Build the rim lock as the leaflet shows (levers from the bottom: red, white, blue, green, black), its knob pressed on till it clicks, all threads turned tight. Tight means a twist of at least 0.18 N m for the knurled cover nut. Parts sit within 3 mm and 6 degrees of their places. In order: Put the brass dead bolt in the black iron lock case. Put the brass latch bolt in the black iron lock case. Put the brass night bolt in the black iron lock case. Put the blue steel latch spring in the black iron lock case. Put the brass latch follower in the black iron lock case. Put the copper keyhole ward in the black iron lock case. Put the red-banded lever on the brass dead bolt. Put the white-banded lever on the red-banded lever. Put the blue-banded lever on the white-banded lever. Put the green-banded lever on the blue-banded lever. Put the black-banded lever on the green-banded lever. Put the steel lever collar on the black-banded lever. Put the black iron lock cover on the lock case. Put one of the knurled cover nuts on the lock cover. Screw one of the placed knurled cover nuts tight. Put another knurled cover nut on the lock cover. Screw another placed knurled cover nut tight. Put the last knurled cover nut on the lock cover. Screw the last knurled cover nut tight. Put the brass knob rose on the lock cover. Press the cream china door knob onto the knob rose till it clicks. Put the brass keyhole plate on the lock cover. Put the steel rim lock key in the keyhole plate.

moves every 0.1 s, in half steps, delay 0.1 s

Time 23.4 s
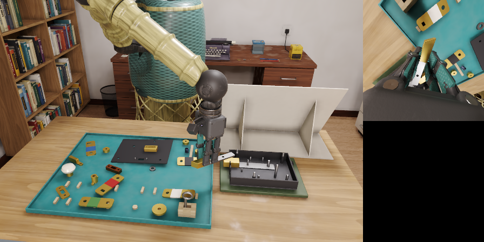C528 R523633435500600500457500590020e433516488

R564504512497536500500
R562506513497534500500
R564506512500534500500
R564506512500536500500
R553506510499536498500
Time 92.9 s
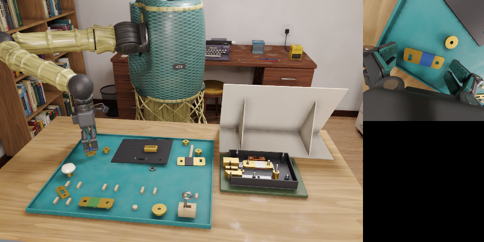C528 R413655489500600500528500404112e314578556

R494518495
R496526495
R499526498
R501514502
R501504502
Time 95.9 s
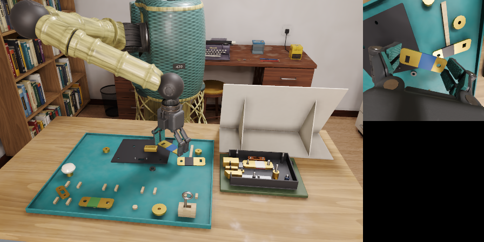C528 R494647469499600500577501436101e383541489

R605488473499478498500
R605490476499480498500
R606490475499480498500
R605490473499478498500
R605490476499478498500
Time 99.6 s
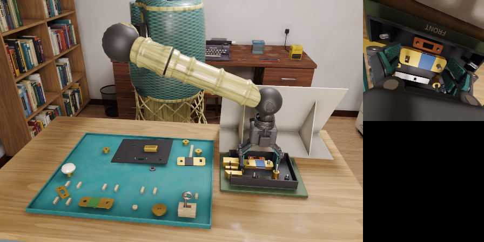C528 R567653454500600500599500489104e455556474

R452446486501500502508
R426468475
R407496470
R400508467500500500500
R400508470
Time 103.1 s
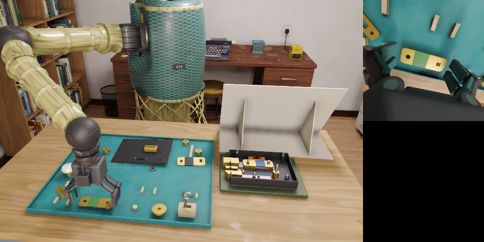C528 R437657413501600499599499488112e360562497

hold
hold
R500498503500500500473
hold
hold
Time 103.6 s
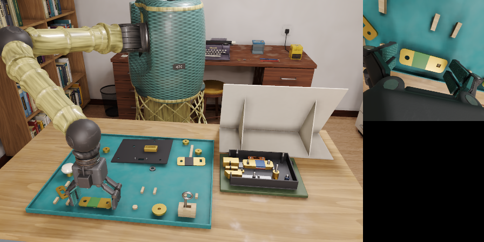C528 R437658413501600499599499488107e360562497

hold
hold
hold
R510486503500508500500
R522474506500518500500
R538474511500528500500
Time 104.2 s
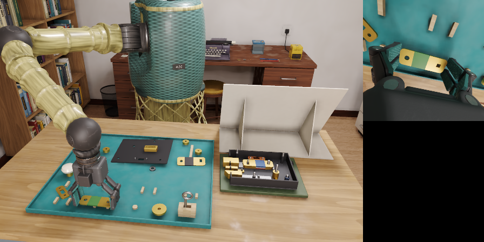C528 R438657413501600499599499483101e360562497

R552484516501534502500
R559490518501536502500
R556492518500538500500
R556492518499538498500
R556492518499536498500
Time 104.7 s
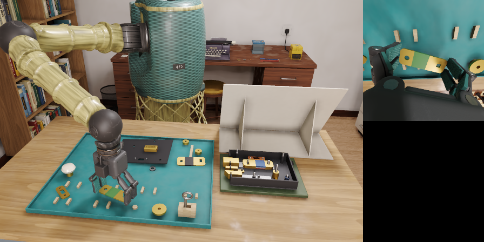C528 R452653417500600499587500451101e366557494

R556492518500536500500
R556492518500538500500
R556492518500538500500e532492483
R556492518500536500500e531494484
R556492518500536500500
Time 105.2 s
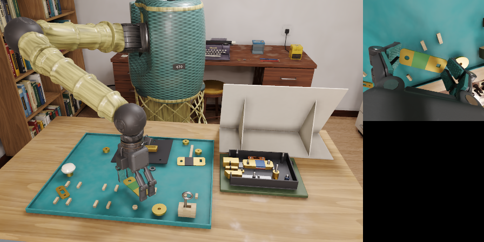C528 R468652422500600499564500423101e375554489

R556492518500536500500
R556492518500536500500
R556492518499538498500
R556492518499538498500
R556492518500536500500
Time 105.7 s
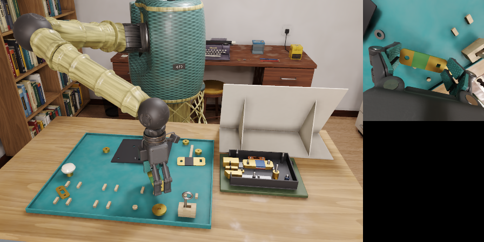C528 R483650427500600499532499405101e385551485

R556494518500536500500
R556494518500538500500
R556492518500538500500
R555492516499536498500
R555492516499536498500
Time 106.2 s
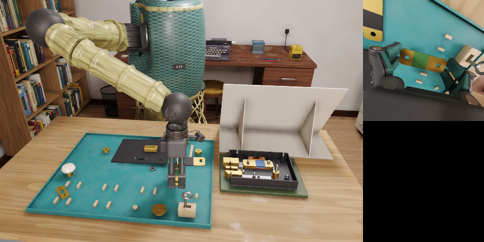C528 R499648432500600500497500400101e397547481

R553492517500536500500
R556492518500536500500
R556492518500536500500
R556492518500538500500
R554494519499538498500
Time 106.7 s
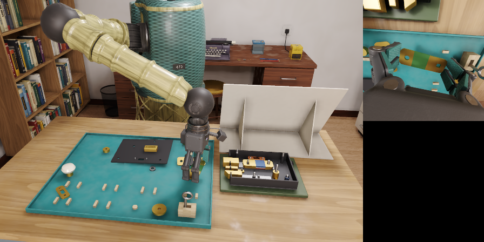C528 R514646437499600500462500408101e410543479

R554494519499536498500
R555492516500536500500
R556492518500536500500
R556494518500536500500
R555492516499538498500
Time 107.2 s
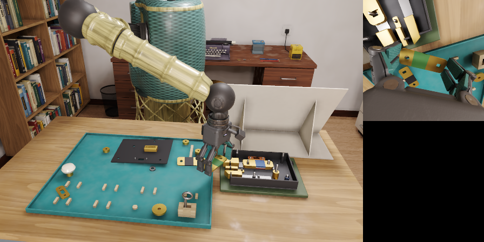C528 R529645442499600500431500427101e424539478

R555492516499538498500
R554492519500536500500
R556494518500536500500
R556494518500536500500
R556494518499538498500
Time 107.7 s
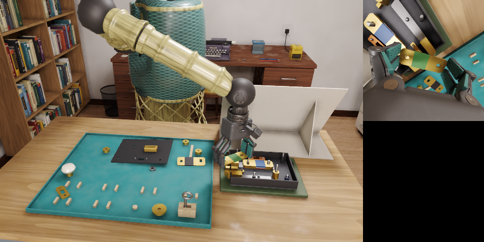C528 R545643447500600500410500457101e439536479

R554494519499538498500
R554496519500536500500
R555496516500536500500
R555496516499536498500
R548496517499536498500
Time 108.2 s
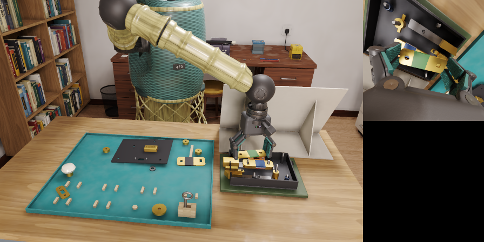C528 R560642452500600500400500492101e454533481

R538496514500534500500
R522496506500522500500
hold
hold
R498500501
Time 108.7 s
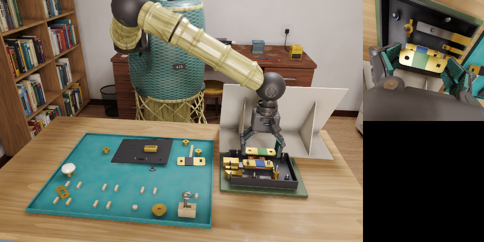C528 R567642454500600500401500513101e463532483

hold
hold
R498510501
R500522503498500501500
R501532502
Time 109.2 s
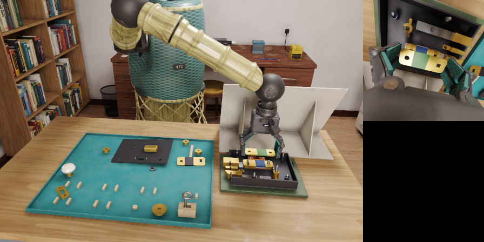C528 R567644454500600500401500512101e463532483

R501534502
R500530503
R500522503
R500516500
R500516500
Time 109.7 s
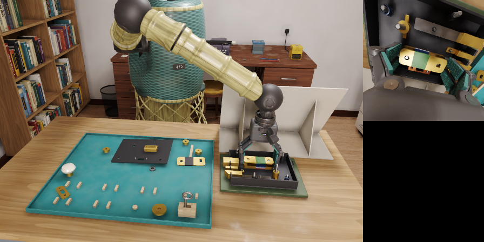C528 R567652454499600500401500513101e465536482

R500512500
hold
hold
hold
R501500502500500500510
R501500502500500500503
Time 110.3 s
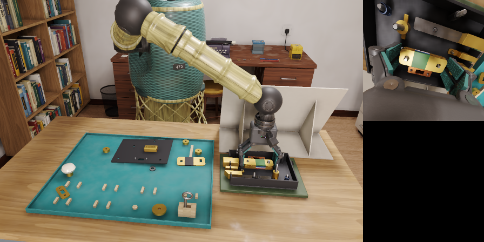C528 R567654454500600500401500513101e465538481

hold
hold
R500502500
hold
hold
hold
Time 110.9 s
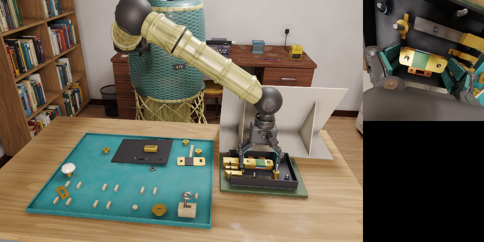C528 R567654454500600500401500513104e465538481

hold
R500476500
R496452501
R472442506504498499500
R443448511509498498508
R412472513512498499500
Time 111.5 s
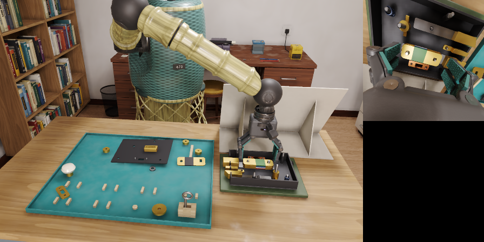C528 R564645455500600501401500512104e461533482

R396494518514496499500
R391504522514496499500
R390508523514496499500
R392512523516496498500
R395520524517496500500
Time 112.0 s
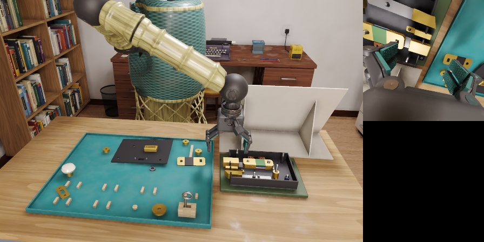C528 R537643460502599512400501509112e433530481

R401532525516496501500
R414540525516494501500
R434536519516494501500
R457526513514496499500
R480514507
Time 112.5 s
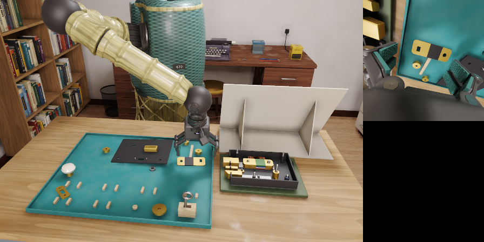C528 R513651466502597526400501504112e410537481

hold
R501500502501500502500
hold
hold
R500508503501500502500
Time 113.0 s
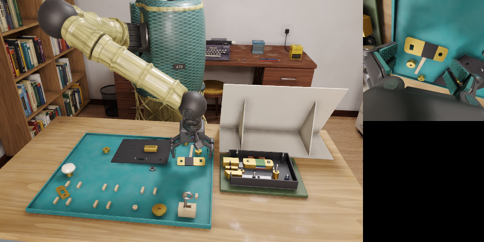C528 R510652467502596529400501503112e408540481

R499518506503500500500
R501526504503500500500
R500526500
R500516500
hold
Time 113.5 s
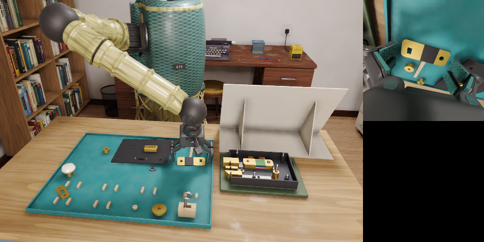C528 R510657467501595531400500503112e409543479

hold
R500498500500500500473
hold
hold
hold
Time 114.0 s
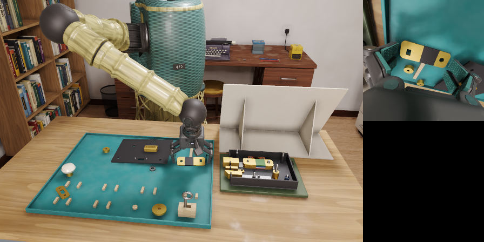C528 R510658467501595531400500503102e409543479

hold
hold
R503484500500496500490
R506470498498492501490
R509468496497480500490
R512474496497468500500
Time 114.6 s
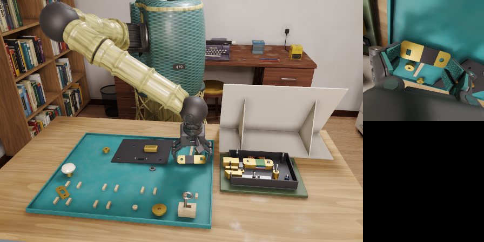C528 R510655467500595531400500500101e410541480

R517478492497464500500
R518482491496462501500
R521484492494462499500
R523484490496464498500
R521486492497464500500
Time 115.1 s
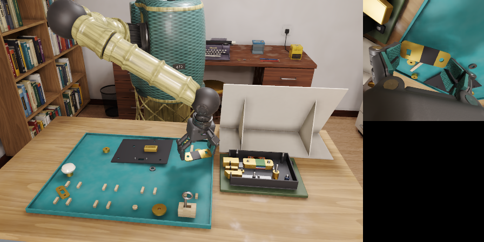C528 R515649465491596526406500467101e416539479

R521486492497464500500
R523486490496464498500
R523488490496464498500
R523488490498464497500
R526488491498462497500
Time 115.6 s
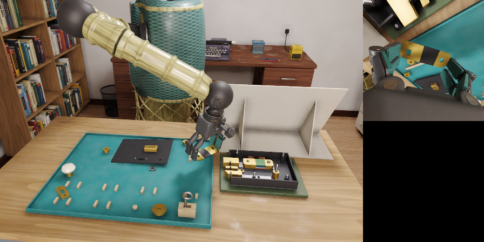C528 R521646462485597518423500436101e424539478

R524490492498464497500
R524490492496464498500
R524490492498464497500
R526492491498464497500
R527494492499464496500
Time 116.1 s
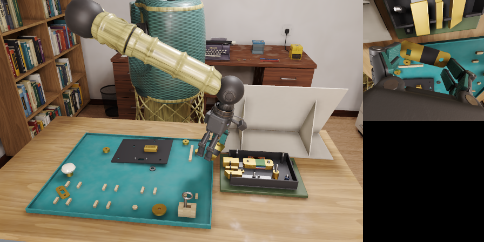C528 R527643460482598510451500413101e430539478

R525494494499462496500
R524494492498462497500
R527494492498464497500
R528496494499464496500
R527496492499464496500
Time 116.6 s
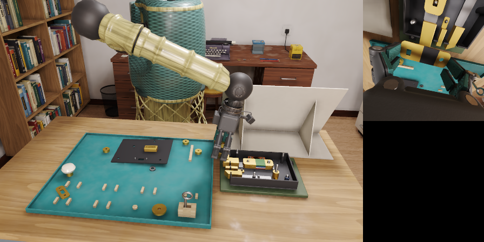C528 R534641457483599503485500401101e434540477

R526496491499464496500
R528498494501464494500
R529498496501462494500
R526498495500464497500
R526498495500464497500e508518494
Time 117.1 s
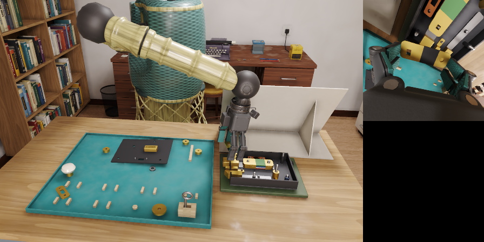C528 R542641455488599497521500402101e438542476

R528498494501464494500e505520494
R525498494502464496500
R526498495502464496500
R529498496502464496500
R526498495502464496500
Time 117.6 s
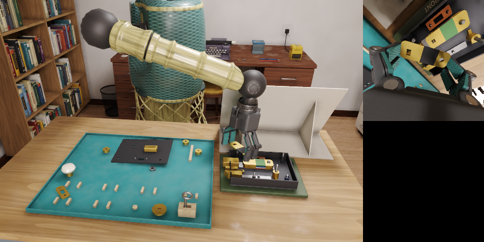C528 R549640454492600495553500415101e441547475

R526498495502462496500
R528498497503462498500
R528498497503464498500
R526498495503464498500
R526498495503464498500
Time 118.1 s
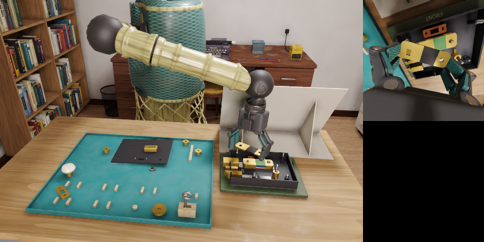C528 R557640452497600496580500440101e445551474

R526498495503464498500
R528500497503464498500
R526502495503464498500
R522508496502464499500
R516512498502466499500
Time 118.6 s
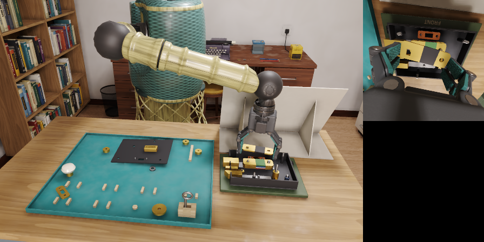C528 R565640451500600499596500472101e450555474

R508510501502480499500
R503502500502494499500
R500498500
hold
R500502500
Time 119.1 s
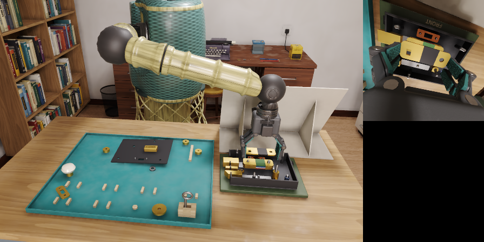C528 R567642451501600500599499488101e451558473

R500510500
R498520501
R498528501500498500500
R500532500
R500526500
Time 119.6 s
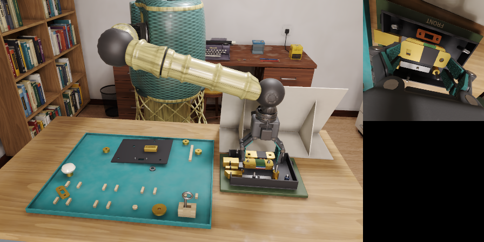C528 R566646451501600500599499488101e451560473

R500518500
R500512500
R500512500
R501508502
hold
